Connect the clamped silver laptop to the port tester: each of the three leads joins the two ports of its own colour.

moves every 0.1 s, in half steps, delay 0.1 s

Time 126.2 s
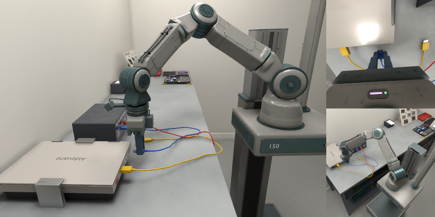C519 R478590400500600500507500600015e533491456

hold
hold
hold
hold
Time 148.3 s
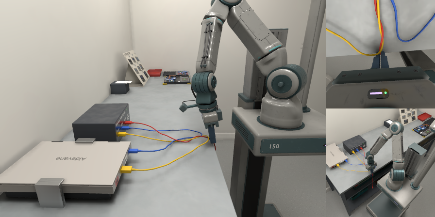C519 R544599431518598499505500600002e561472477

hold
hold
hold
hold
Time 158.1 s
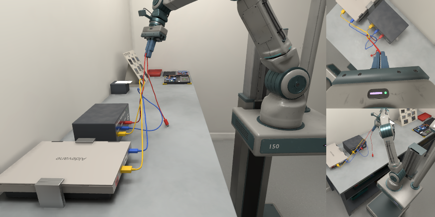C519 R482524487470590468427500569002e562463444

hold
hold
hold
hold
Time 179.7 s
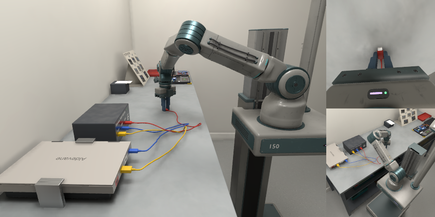C519 R501600527500600500577500564017e525505451

hold
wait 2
R500506500500500500490
hold
hold
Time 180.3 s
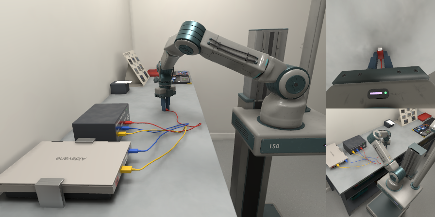C519 R501600527500600500577499564016e524505450

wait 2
R500492500e500500498
R500474500e504490494
R500444494498498502500e513472489
R503420488500496502500
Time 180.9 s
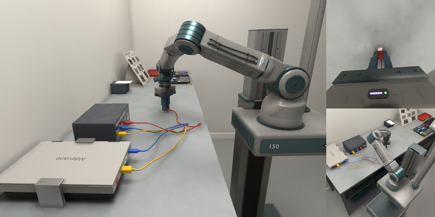C519 R501598527501600500577499564015e525505449

R502410466500490500500
R504410442500482498500
R507418418500476498500e541436426
R510424402498472500500e549438417
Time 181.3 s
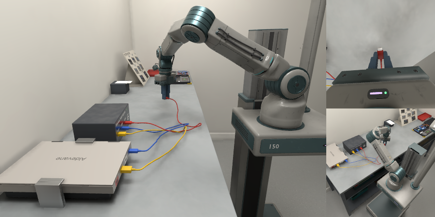C519 R501579520500600501571500570015e531493441

R509428394498468500500
R509430392498468498500
R509436388500470498500
R507444384500470500500e575454425
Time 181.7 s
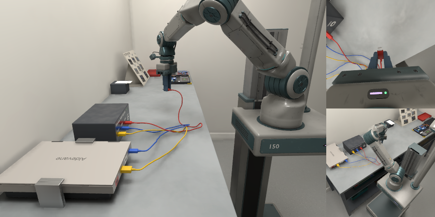C519 R504563498500600500554500584015e544479424

R504456382500472500500e573466429
R500466380498474498500e572474437
R500478380498478498500e568480444
R500488382500480500500e562488446
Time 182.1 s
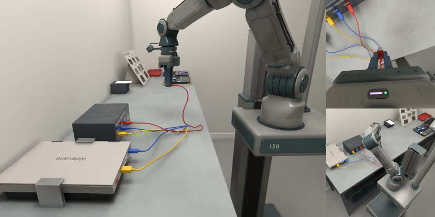C519 R505553472500600500535500594015e561471409

R496500381500482500500e554496447
R494508381498484500500e545502451
R493514385498486500500e537508452
R491520385500488500500
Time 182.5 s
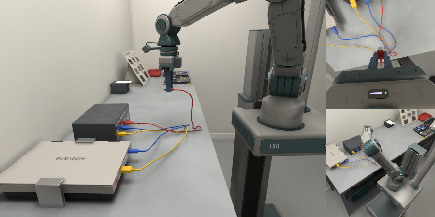C519 R504552446500600500521500598015e573469397

R489526385500490500500
R487528385498490500500e521522457
R485528389498492500500e515528455
R483528393500492500500e511528459
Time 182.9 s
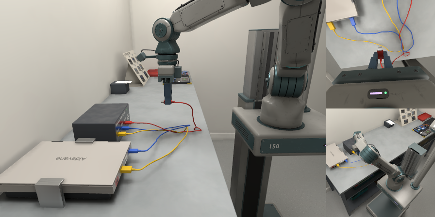C519 R502557421500600500513500599015e579473387

R480528403500494502500e504528464
R480526411498496502500e500530468
R479526416498496500500e494532470
R475528418500496500500e488536471
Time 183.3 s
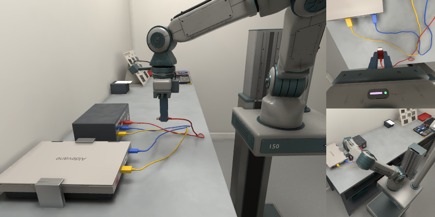C519 R498564399499600500509500600015e580480378

R471530420e484538473
R469532420e482540475
R469532422e478544475
R467532424e475546476
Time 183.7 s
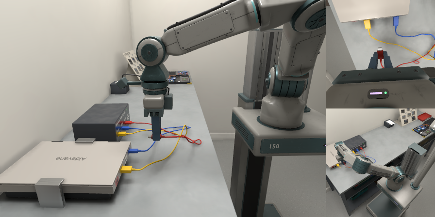C519 R492570381500600501507499600015e577488372

R467536428e471548480
R466540436e469548486
R467546456e467546490
R469550478e466542494
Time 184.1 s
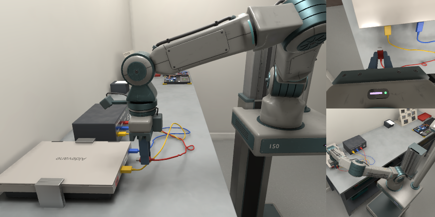C519 R485578365500600501507499600015e571499368

R470550494e468536498
R472546500e470532502
R476528502e474524504
R480512503e482516505
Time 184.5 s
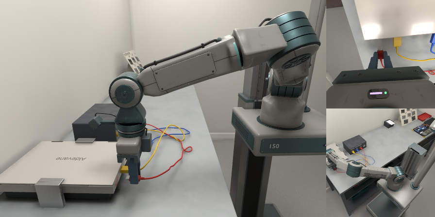C519 R478589362499600500507500600015e564507367

R488502501
hold
hold
hold
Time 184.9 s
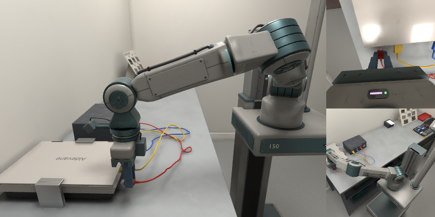C519 R476591363499600500507500600015e561510368

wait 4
R496496500
R492494497500498500500
R490496499
R490500501
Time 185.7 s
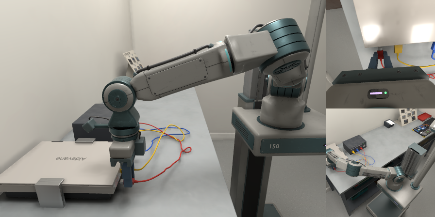C519 R475590362499600500506500600015e561510368

R486500501
R482500501
R472500502
R464500502
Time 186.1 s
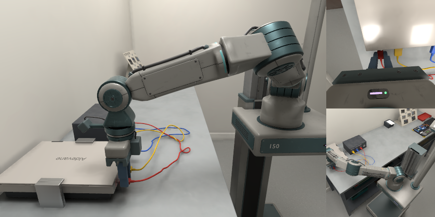C519 R473590363500600500506500600015e558511369

R466502502
hold
R484502501
R494502500
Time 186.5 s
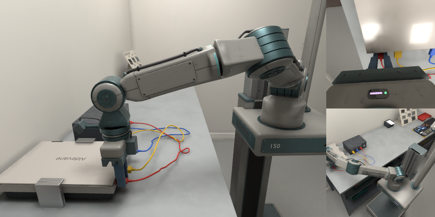C519 R471590363502600501505499600015e555513371

R498502500
R502500502
R502500502
R502500500
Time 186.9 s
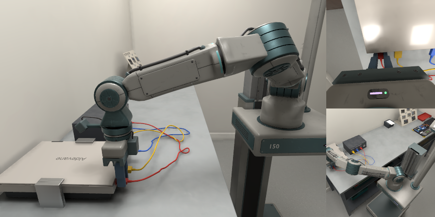C519 R471590363500600500506500600015e557511370

hold
hold
R502500500500500500511
hold
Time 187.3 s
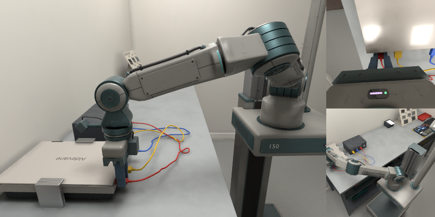C519 R471590363499600500506500600015e557511370

hold
hold
R502494500
R502486500
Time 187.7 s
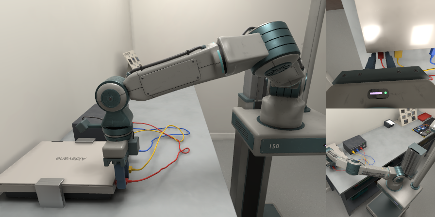C519 R472590362499600500506500600026e557511370

R506470500
R516450501e520474497
R534434498500500500540e538460494
R554424496500500500540e557446494
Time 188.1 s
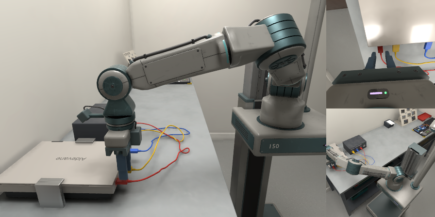C519 R474581363499600500506500600029e560507370

R570422497500500498540e569440494
R578426495500500498540
R574436495500500498526
R564446496
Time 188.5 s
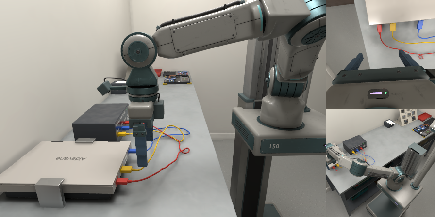C519 R489565361500600500506500600110e574494369

R548460497
R530476498
R516488499
hold
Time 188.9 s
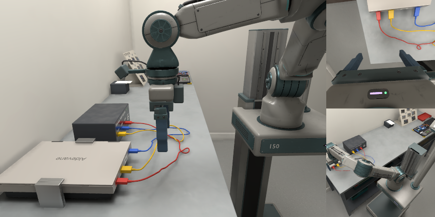C519 R499558361500600500506500600110e585486370

hold
hold
R500500500
hold
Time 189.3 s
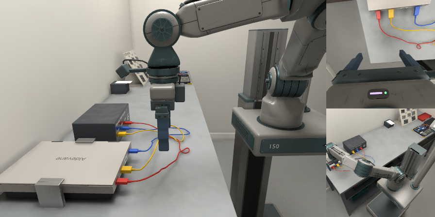C519 R499557361500600500506500600110e585486370

hold
hold
hold
hold
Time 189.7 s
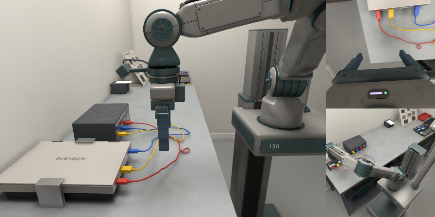C519 R499557361500600500506500600110e586486370

done
